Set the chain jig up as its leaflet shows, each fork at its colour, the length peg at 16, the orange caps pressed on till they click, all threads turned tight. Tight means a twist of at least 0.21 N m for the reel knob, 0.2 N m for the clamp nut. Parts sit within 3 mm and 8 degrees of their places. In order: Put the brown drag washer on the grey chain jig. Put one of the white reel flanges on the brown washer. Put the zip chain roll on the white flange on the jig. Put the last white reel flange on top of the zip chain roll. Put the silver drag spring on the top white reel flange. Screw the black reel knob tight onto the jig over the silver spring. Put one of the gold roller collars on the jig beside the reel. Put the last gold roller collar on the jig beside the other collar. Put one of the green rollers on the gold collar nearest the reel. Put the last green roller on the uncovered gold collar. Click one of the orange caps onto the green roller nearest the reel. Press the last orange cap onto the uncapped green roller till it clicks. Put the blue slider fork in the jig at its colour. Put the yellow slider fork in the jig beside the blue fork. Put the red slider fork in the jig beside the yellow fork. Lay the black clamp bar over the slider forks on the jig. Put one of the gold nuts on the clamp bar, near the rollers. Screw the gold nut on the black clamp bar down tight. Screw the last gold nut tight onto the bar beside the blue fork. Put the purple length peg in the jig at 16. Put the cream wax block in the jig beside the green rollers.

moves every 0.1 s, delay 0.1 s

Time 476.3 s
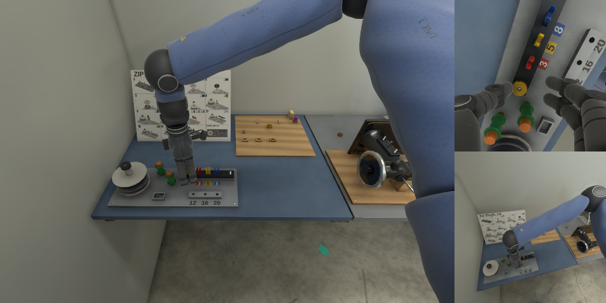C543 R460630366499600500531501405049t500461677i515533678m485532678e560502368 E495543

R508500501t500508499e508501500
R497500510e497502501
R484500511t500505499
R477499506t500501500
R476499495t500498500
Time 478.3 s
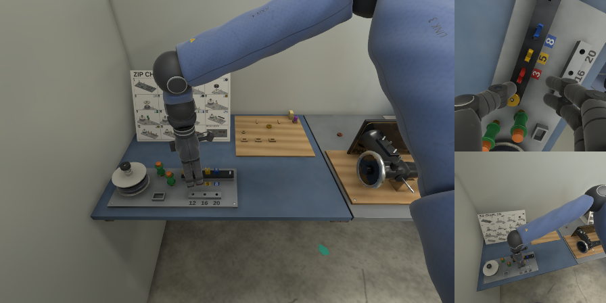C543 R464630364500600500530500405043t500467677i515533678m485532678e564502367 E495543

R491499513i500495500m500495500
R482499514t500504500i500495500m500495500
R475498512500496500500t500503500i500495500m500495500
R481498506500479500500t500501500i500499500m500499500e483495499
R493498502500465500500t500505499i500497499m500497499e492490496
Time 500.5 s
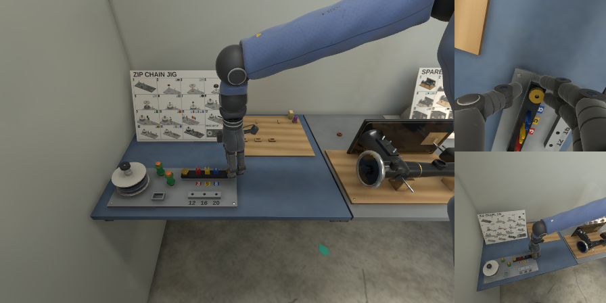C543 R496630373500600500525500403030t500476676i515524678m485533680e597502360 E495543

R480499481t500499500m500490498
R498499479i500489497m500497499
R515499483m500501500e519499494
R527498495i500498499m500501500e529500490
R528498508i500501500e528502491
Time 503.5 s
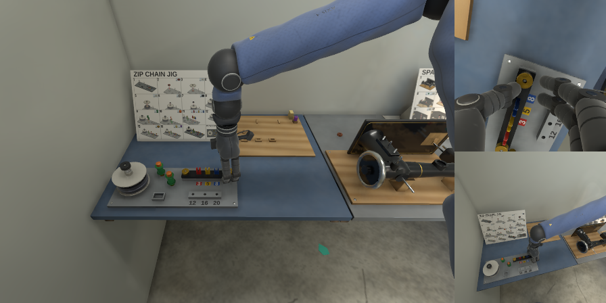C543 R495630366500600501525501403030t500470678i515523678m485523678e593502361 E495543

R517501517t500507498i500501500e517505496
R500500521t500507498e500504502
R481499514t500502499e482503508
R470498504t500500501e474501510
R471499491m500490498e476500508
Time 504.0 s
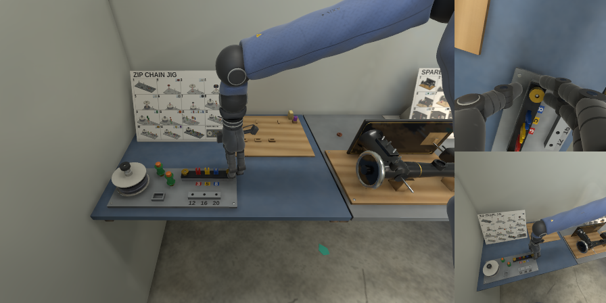C543 R496630373500600499525500403029t500476676i515523678m485532680e597503360 E495543

R480499481t500499500m500490498e487499504
R497501478i500490499m500497500
R515499483i500493499
R526498496i500498500m500501500
R528498508t500501500i500501500m500501500
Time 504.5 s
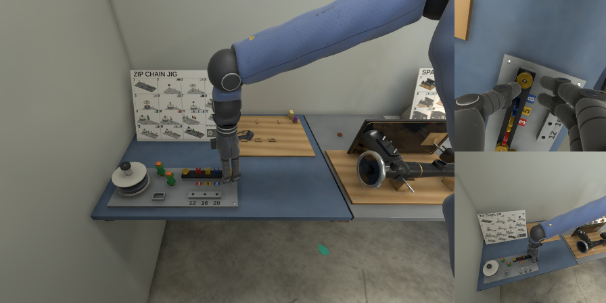C543 R495630366500600501525501403029t500471677i515522678m485523678e593502361 E495543

R517501517t500506499
R500501520t500506499
R481499514t500502500e482500507
R470498504t500499500e474498509
R471499491t500499500m500490498e476498508
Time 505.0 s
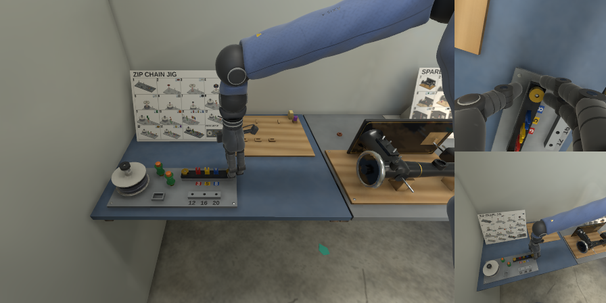C543 R496630373500600500525500403030t500476676i515524678m485532680e597503360 E495543

R480500481m500490498
R497501479i500491499m500497499
R515499483i500494499m500501500
R527498495i500498500
R528499508
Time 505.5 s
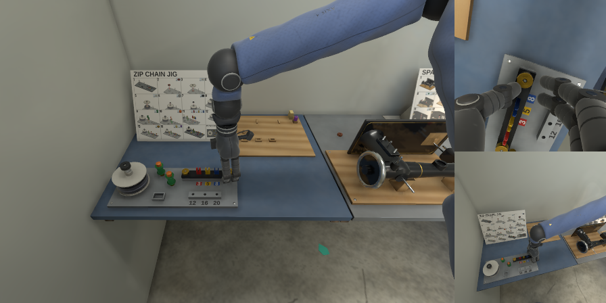C543 R495630366500600501525501403030t500471677i515523678m485523678e594502361 E495543

R518501517t500506499i500501500
R500501521t500506499e499503502
R480499514t500502500e481498507
R470498503t500499500m500497500
R471499491t500499500m500489498
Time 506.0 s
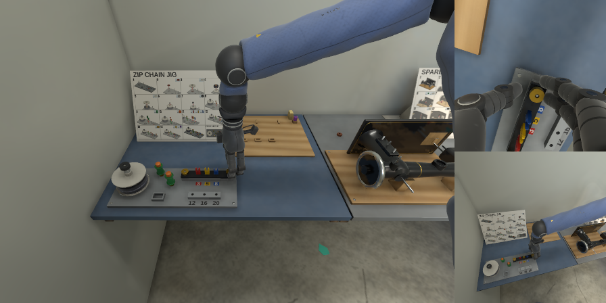C543 R496630373500600500525500403030t500476676i515524678m485533680e597503360 E495543

R479499481m500490498
R496500478i500491498m500497499
R515499483i500493499m500501500
R527498496i500498500
R528499508e529503491
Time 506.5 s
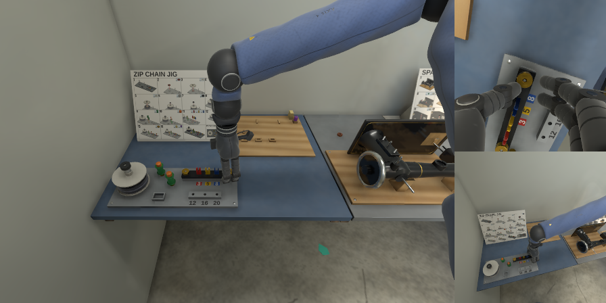C543 R495630366500600501525501403029t500471677i515523678m485523678e594502361 E495543

R518501517t500505499i500501500e516502495
R500501521t500505499e499502501
R481499515t500501500e483501507
R471498503e475501510
R471498490m500489498e477501509
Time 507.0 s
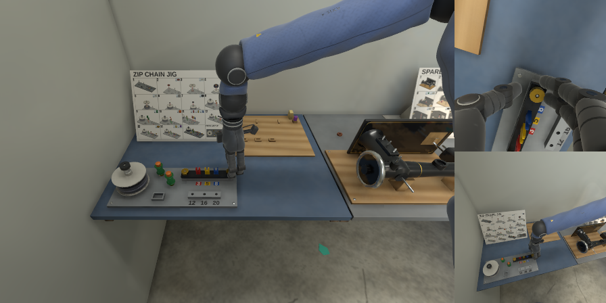C543 R496630373500600500525500403031t500475676i515523678m485533680e597503360 E495543

R479499481m500489498e486501505
R495501478i500493499m500496499e502502500
R515500483i500495499m500501500e520501494
R527498496i500498500m500502500
R528498508i500500501
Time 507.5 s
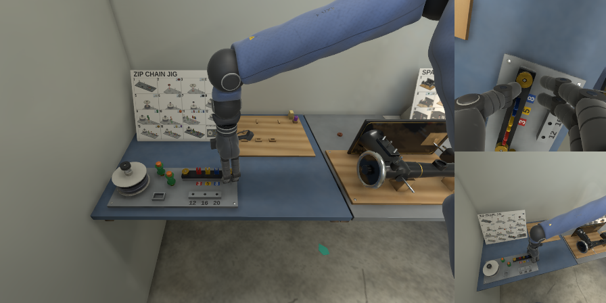C543 R495630366500600501526501403029t500471677i515523678m485523678e594502361 E495543

R518501517t500505499i500501500
R503501521t500505499
R495499515t500502500
Rt500501500
Rt500499500m500492499
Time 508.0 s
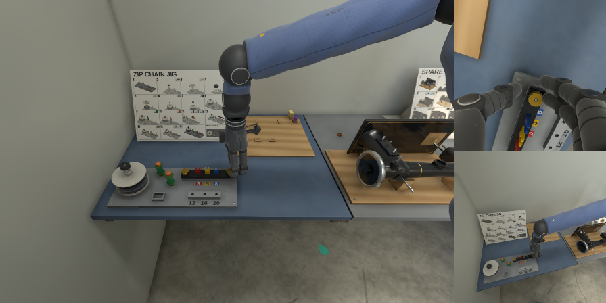C543 R500630373500600500526500403030t500476677i515524678m485531679e599503360 E495543

Rt500499500m500490499
R496500500m500488498
R484500500m500487498
R474499499m500486497e478500508
R481499494m500483496e486499505
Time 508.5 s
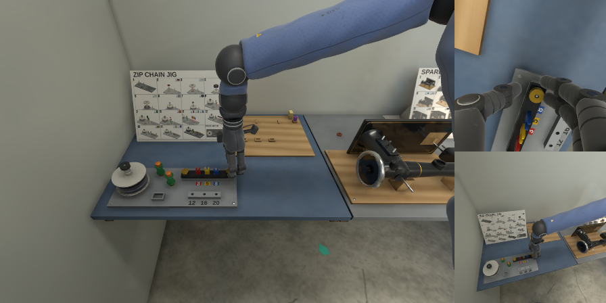C543 R497630373500600499526500403031t500475677i515524678m485532680e597503361 E495543

R497497488501497501500m500484496e503498498
R503498489501481501500i500493499m500490497e508497496
R502498494500463501500m500498499e503494496
R499498498500453500500i500498500m500506502
R498499499500451500500m500508502
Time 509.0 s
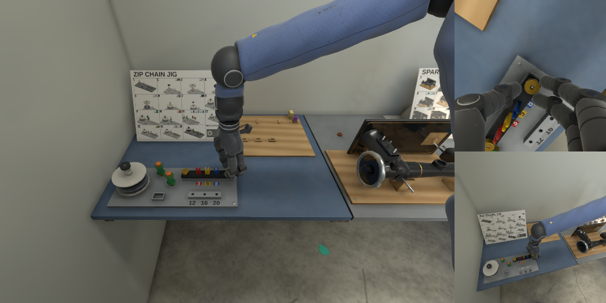C543 R495630370500600500558500418022t500475677i515523678m485515676e594501360 E495543

R499500499500460500500i500501500m500507502
R500500499500479500500
R500500499
R499500499500499500500
hold
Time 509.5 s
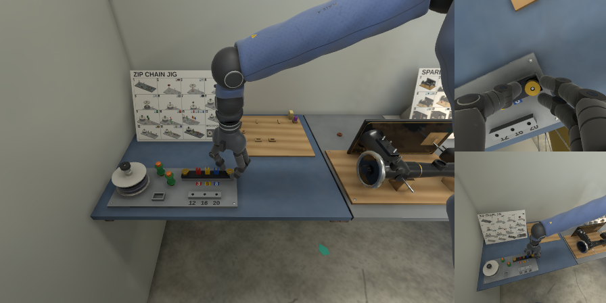C543 R495630370500600500588500452026t500475677i515524678m485523678e594499360 E495543

hold
hold
R499499499501502500500t500505500i500495500m500495500
R499499499501504500500
R500499499500505500500t500505500m500495500
R500499499500506500500t500505500i500501500m500499500e501500500
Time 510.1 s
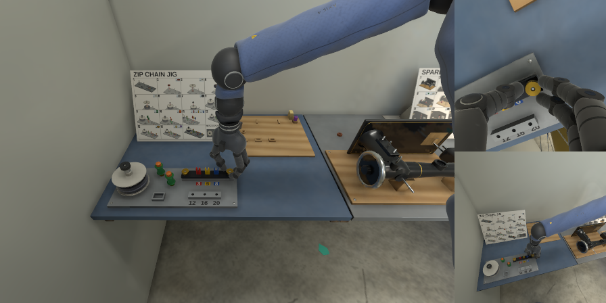C543 R495631370499600500586501450019t500479677i515521678m485520678e594499360 E495543

R499499499500511500500t500505500
R499499499500517500500t500504498i500496499m500495498
R500499500500519500500t500512494i500488496m500488495
R500499500500519500500t500520490i500482493m500483493
R500499499500520500500t500516493i500486495m500488496
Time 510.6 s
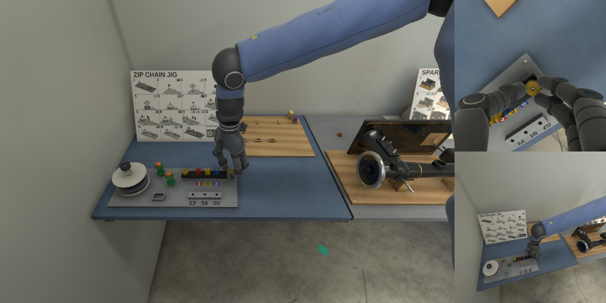C543 R496631370499600500571501430012t500483676i515519678m485517677e594500360 E495543

R500499499500520500500t500516493i500486495m500488496e501503500
R500501499500520499500t500510496i500491497m500492498
R499502500500520499500m500492497
R499502500500520500500i500492497
R499502500500520500500t500506498i500491497m500491497
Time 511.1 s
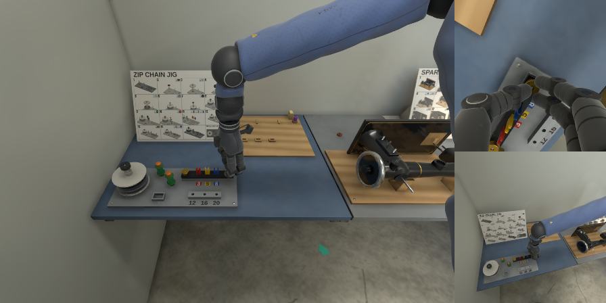C543 R496630370500600500542500409002t500491672i515516677m485514677e595501361 E495543

R499502500500520500500t500507497m500490496
R499502499500519500500
R499502499500520500500t500508497i500490496m500489496
R499502499500520500500t500509496i500489495m500488495e502505501
R499502499499520500500
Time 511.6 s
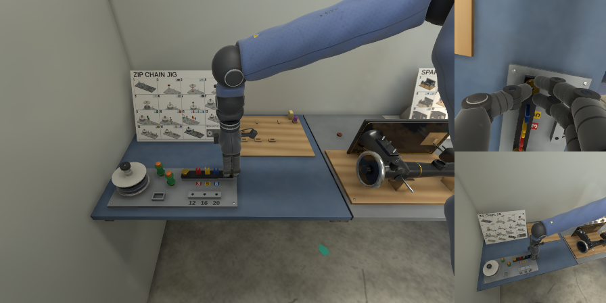C543 R496630370500600501508501400002t500491672i515515677m485515677e596504361 E495543

R499502499499520500500t500510495i500488495m500487495
R499503499500520500500
R498504499500519500500t500512494i500487494m500486494
R498504499500515500500
R498504499500510500500
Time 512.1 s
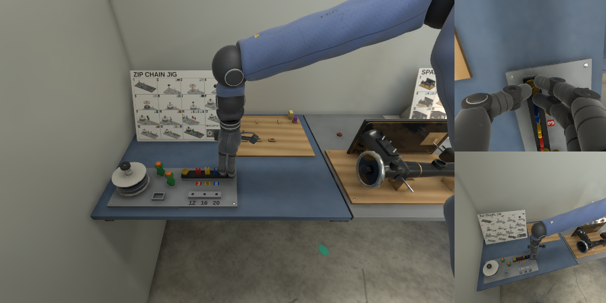C543 R496630370500600500474500403002t500491672i515515677m485515677e597505362 E495543

R498504499500508500500e501503501
R498505499500507500500
R498505499500507500500
R498505499499507500500
R498505500499507501500
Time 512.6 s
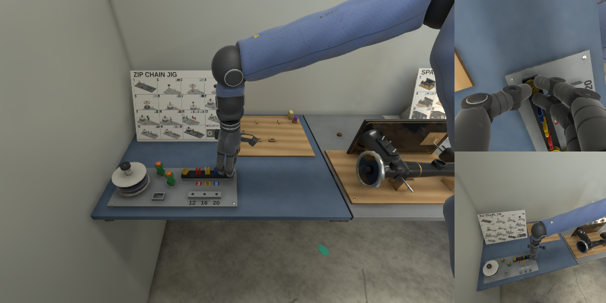C543 R496630371500600501462501408002t500491672i515515677m485515677e596505362 E495543

R498505499500507501500
R498505499500507500500
R498505499500507500500
R498505499500507500500
R498505499500508500500
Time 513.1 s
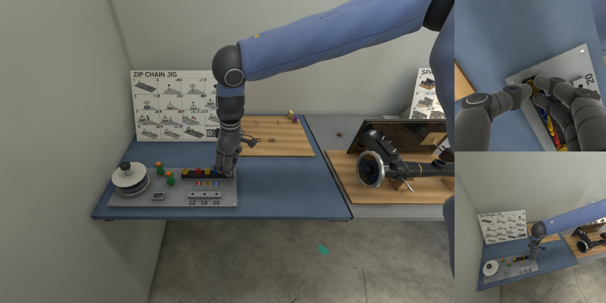C543 R497630370500600500451500413002t500491672i515515677m485515677e597506362 E495543

R498505499500508500500
R498505499500507501500
R498505499500507501500
R498505500499507500500
R499499499500499500500
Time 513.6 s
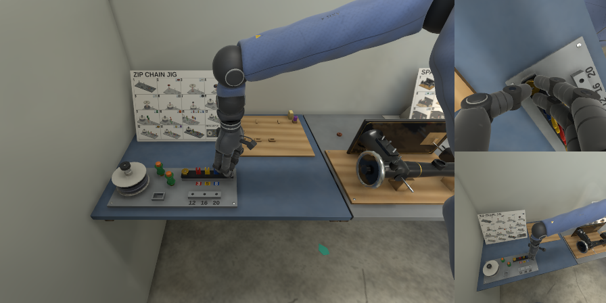C543 R496630370500600500441500419001t500491672i515515677m485515677e597507362 E495543

hold
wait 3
R499499499m500486494
R499498499t500506497i500492496m500491496
Rt500494502i500502500m500502500
R499495499t500485504i500509501m500509501
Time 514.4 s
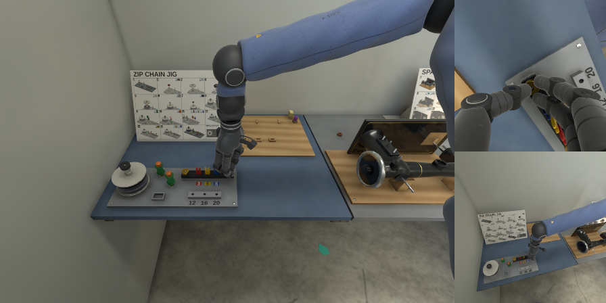C543 R497629370500600500443500418002t500490673i515514676m485514677e598507362 E495543

R501485501t500483504i500510502m500511501e502486494
R504475504e502467486
R514471516t500496501m500503501e512469482
R526474528500501500500i500501500e523484483
R535483538
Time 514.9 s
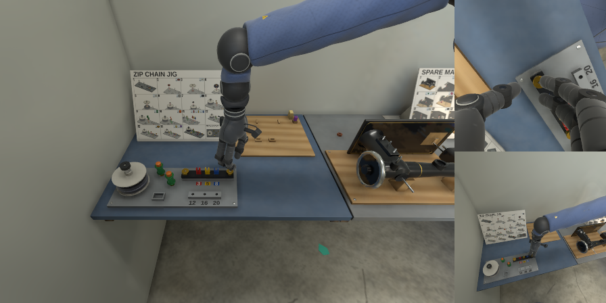C543 R501620375500600501443501418028t500474677i515524678m485525678e600497357 E495543

R537490541500501500500
R537496540500501499500
R536497540501502499500e518504492
R536499540e516504493
R537500541e514506495
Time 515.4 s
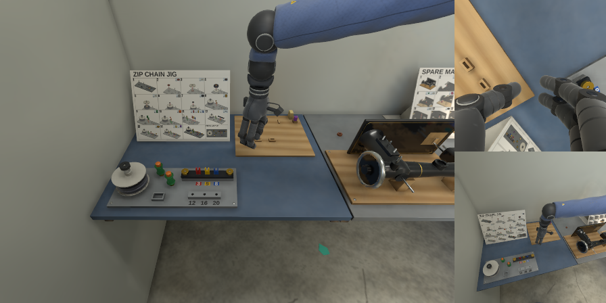C543 R520616396499600500441500420028t500474677i515524678m485524678e613497350 E495543

R537502541501501499500e512508497
R537504541501502499500e509509499
R537505540e507509500
R537504540501501500500e504509502
R537505540501502500500e502509503
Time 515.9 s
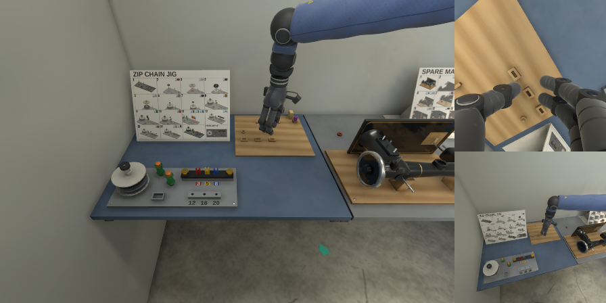C543 R540618418499600500439499421028t500474677i515524678m485524678e618500348 E495543

R536505541
R536506541e499517508
R536506540501501499500
R537508540501502499500
R536508540
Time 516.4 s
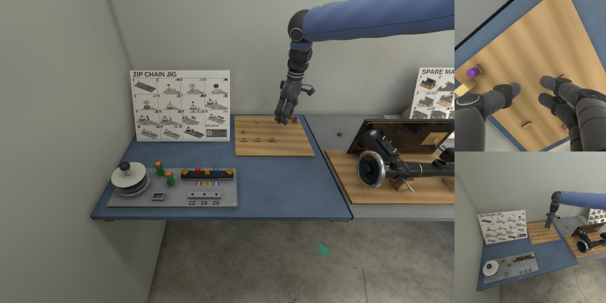C543 R560622440499600499437499422028t500474677i515524678m485524678e619506351 E495543

R535509539
R533509538501501499500
R526509531
R518507521502501499500
R508503510
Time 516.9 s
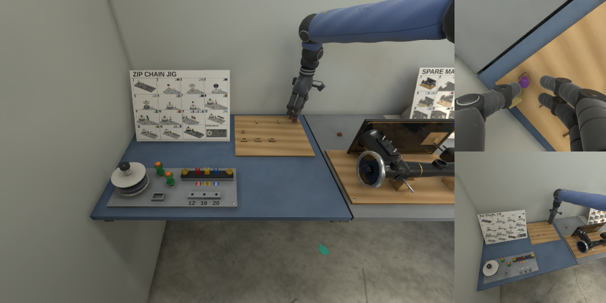C543 R577628458499600499436499423028t500474677i515524678m485524678e612513356 E495543

hold
R498498499
hold
R499499499
hold
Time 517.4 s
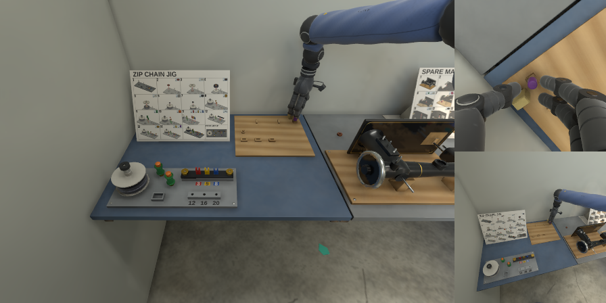C543 R578628460499600501435500424028t500474677i515524678m485524678e612514357 E495543

R499501499t500502499i500499499m500498499
R499505499t500508498i500495499m500494498
R499509499t500502499i500499500m500498499
R499510499t500507498i500495499m500494499
R499508499t500499501i500499501m500500501
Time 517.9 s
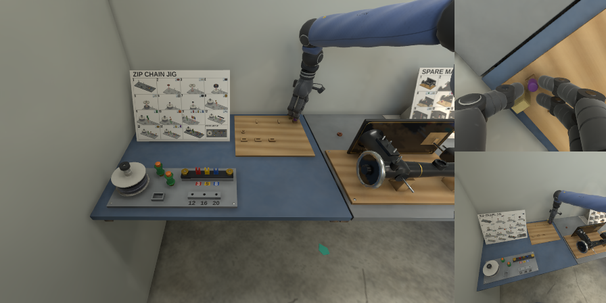C543 R578631460500600501435500424020t500478675i515521677m485521677e612515358 E495543

R499506498t500502500i500498500m500499500
R499503498t500497502i500502501m500502501e495504504
Rt500498501i500501501
hold
R500498499
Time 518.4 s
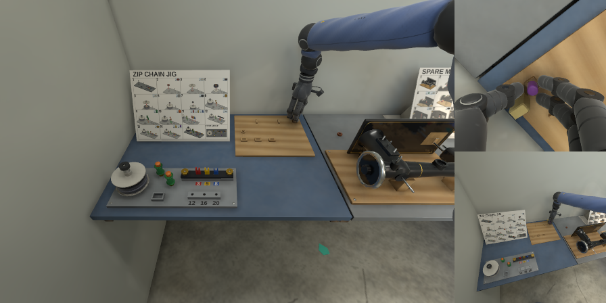C543 R578634460499600501435500424020t500478676i515521678m485520678e611516358 E495543

hold
hold
Rt500504500i500495499m500496500
Rt500505500i500494499m500495500
Rt500505500i500494500m500495500
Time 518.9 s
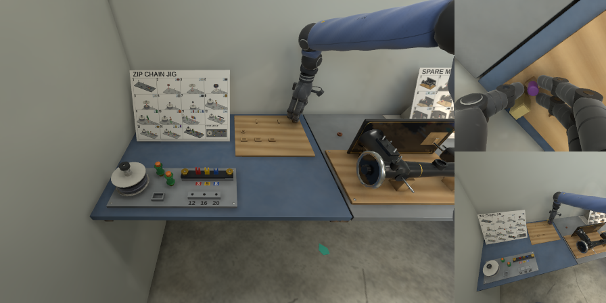C543 R578634460499600501435500424016t500480677i515519678m485519678e611516358 E495543

Rt500505500i500495500m500495500
Rt500505500i500495500m500495500
Rt500499500i500499500m500495500
Rt500501499i500498499m500499499
Rt500505498i500496498m500498499
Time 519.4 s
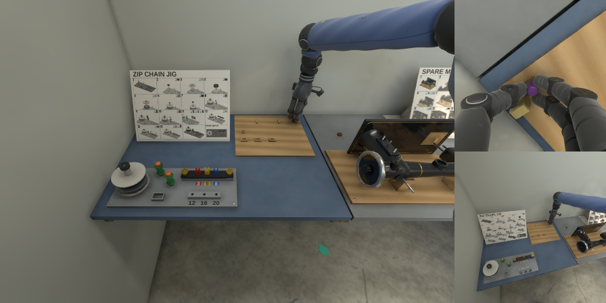C543 R578634460499600501435500424008t500483677i515514679m485513679e611516358 E495543

R499497499t500507497
R499492499t500506498m500497499
R498484498i500496498
R493473492500499500500
R487465485500498500500i500495498m500496498
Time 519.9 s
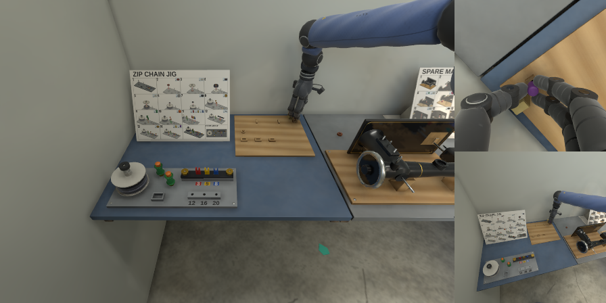C543 R578630460499600501436500424006t500485676i515514678m485513678e611515357 E495543

R476465475500497500500t500505498
R467471465500496500500
R462479460499494500500e507484490
R461484459499494500500e505487492
R460489457499494500500e503490494
